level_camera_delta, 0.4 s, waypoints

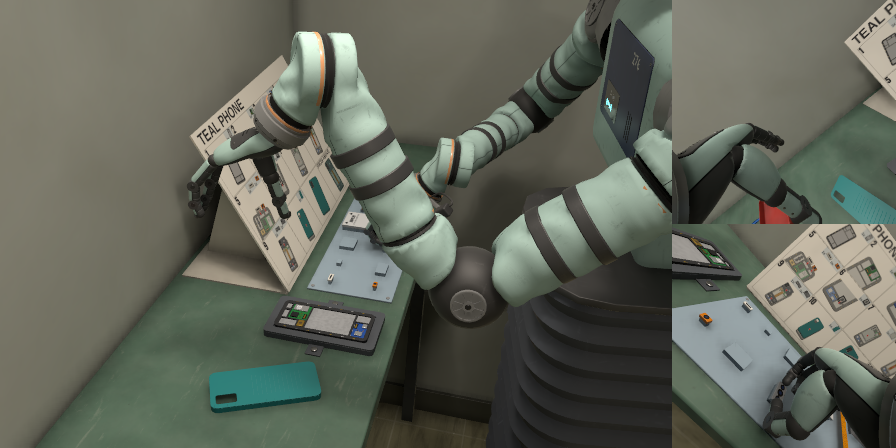R 104 683 1074, 0 100 0, -96 0 27, 12, tips 14 21 91, 15 54 92, 6 36 62. L -106 411 730, 0 100 0, 99 0 -11, 81, tips 13 10 103, 18 -89 104, 3 -90 105. Base. Camera 695, 1 51 86, 100 -1 0

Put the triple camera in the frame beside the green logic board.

R489476486500500500488t500505498i501493498m500500495 L500500500 B500500500
